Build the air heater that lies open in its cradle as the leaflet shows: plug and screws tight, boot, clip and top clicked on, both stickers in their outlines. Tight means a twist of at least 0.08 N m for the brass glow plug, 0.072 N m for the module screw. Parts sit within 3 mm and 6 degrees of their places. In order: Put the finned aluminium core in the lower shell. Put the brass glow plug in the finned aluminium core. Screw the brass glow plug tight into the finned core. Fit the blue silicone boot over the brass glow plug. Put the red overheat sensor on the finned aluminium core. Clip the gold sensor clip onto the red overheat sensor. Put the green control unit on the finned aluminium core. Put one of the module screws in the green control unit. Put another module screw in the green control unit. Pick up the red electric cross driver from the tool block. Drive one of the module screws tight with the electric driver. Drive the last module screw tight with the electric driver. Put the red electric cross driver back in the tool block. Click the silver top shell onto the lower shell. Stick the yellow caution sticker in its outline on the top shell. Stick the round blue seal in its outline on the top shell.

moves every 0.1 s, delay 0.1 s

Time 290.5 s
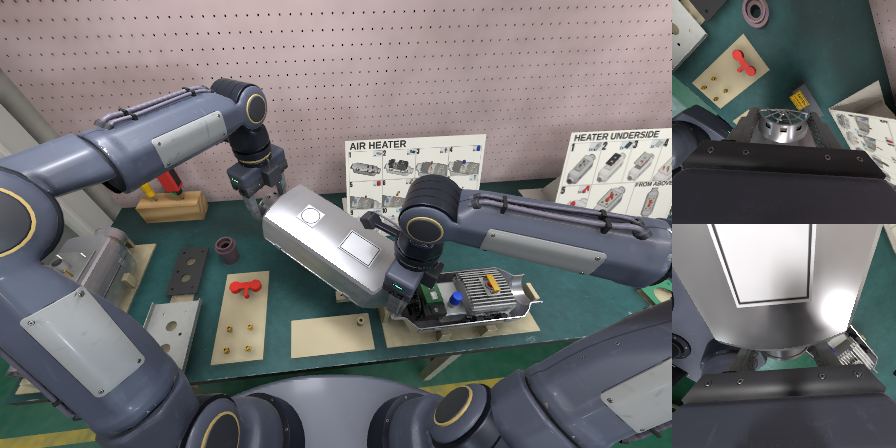C548 R529619308505600500554498584070e597552278 L458608353504600500554497584072e419541284 E500549

R517507514497484495500 L494522469497482495500
R515508517498483495500e505515520 L495521469497482495500
R513508518499483496500e505516520 L497520469498482496500
R511509520499483496500e503516519 L498519469498482496500
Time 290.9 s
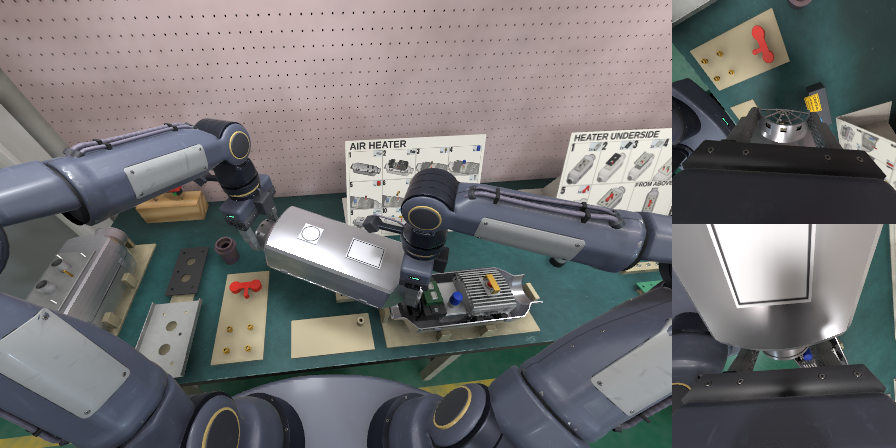C548 R536622315512599497531499595070e600558284 L456618341512599498532498595072e416539274 E500549

R509510520499483497500e502515518 L499518469499482497500
R507510521500484497500e501515517 L500516470499482497500
R505508518500486498500 L501513473499484498500
R502505511500491499500 L501508482499490499500
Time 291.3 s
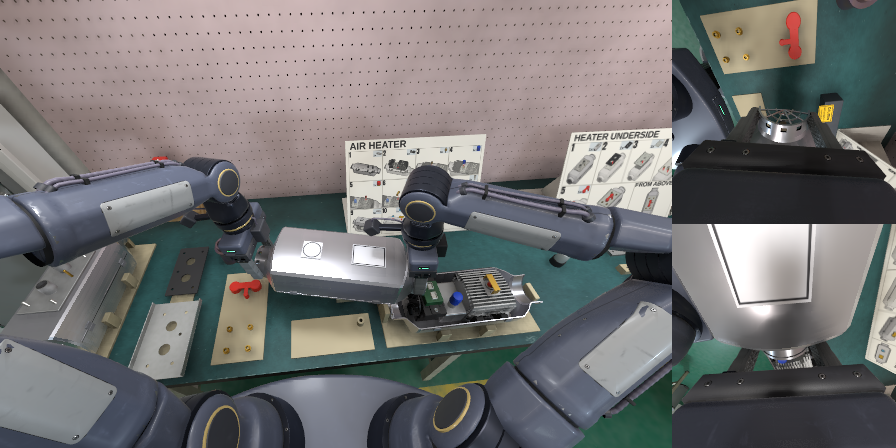C548 R540626323517599499507500600070e601564292 L456626329516599500507499600072e416536263 E500549

R501501504
R500500500
hold
hold
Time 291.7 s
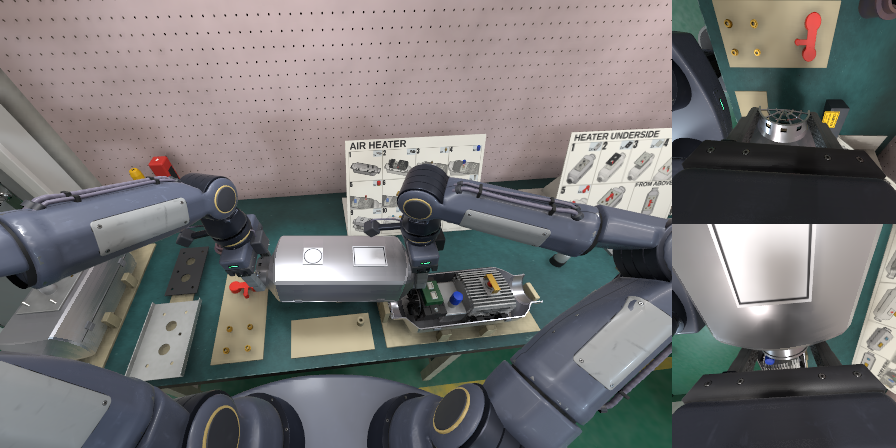C548 R540627326518598500498500600070e601566294 L456628325517599501498499600072e416536260 E500549

B499494501
B499485503
B498473505
B497463506
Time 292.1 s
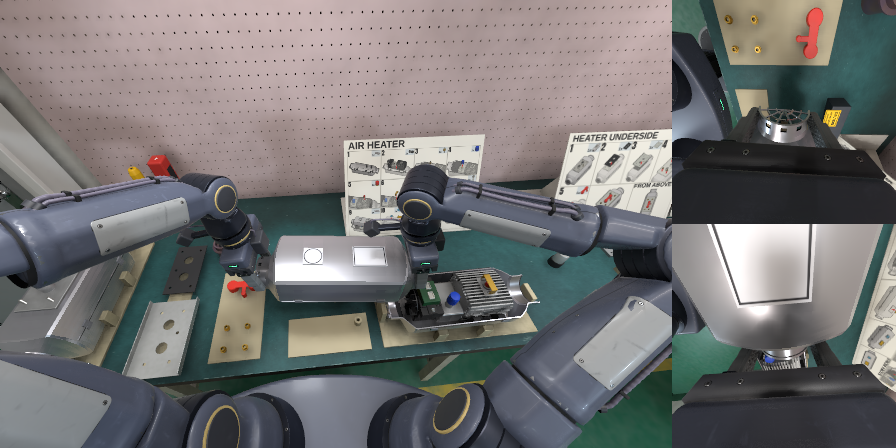C548 R540627326518598500498500600070e601566294 L456628325517598501498499600072e416536260 E500549

B496453508
B495445509
B494438511
B494434512
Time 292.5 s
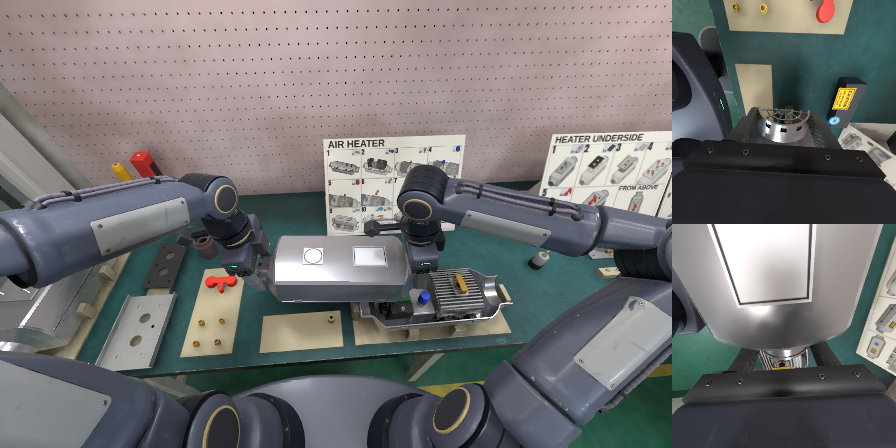C548 R540627326518598500498500600070e599566294 L456628325517599501498499600072e414536260 E500549

B495431512
B495430512
B494429512
B494432512
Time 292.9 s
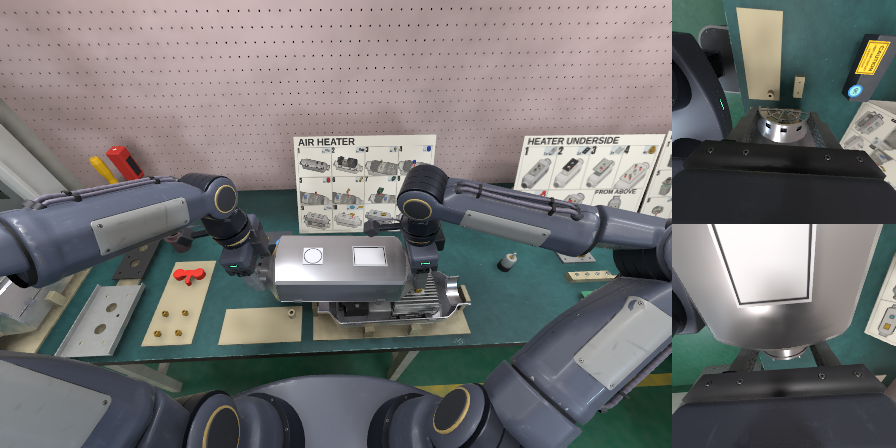C548 R540627326518598500498500600070e598566294 L456628325517599501498500600072e413536261 E500549

B494437511
B495445510
B496453508
B497463506
